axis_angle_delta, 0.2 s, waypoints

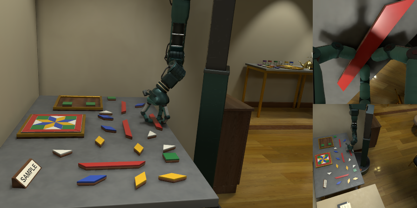R 111 185 0, 0 0 -100, -89 -45 0, 28, tips 0 -25 136, 18 10 134, -18 10 134. Base. Camera -150 1350 419, 22 -94 -27, -97 -24 7

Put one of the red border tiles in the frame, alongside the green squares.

position: 0.0 0.1 1.6; gripper: 1.4; thumb: 0.0 0.7 -0.3; index: -0.4 -0.2 -0.3; middle: 0.5 -0.3 -0.3
base: 0.1 0.0 0.0
